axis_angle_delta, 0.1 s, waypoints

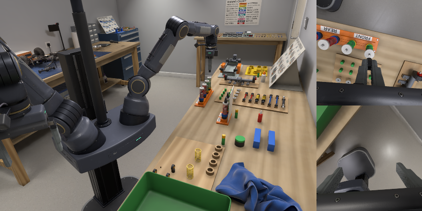R 310 -378 255, 0 1 -100, -39 -92 -1, 110. L 176 698 174, 0 0 -100, -43 90 0, 7. Base. Camera 854 -449 589, -64 62 -45, 72 69 -7

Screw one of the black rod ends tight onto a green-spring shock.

right position: 0.0 0.0 0.0; rotation: 0.99 0.13 -0.01 0.1
left position: -0.1 0.1 -2.1; rotation: 0.34 -0.22 -0.91 0.4; gripper: 0.0
base: 0.0 0.0 0.0
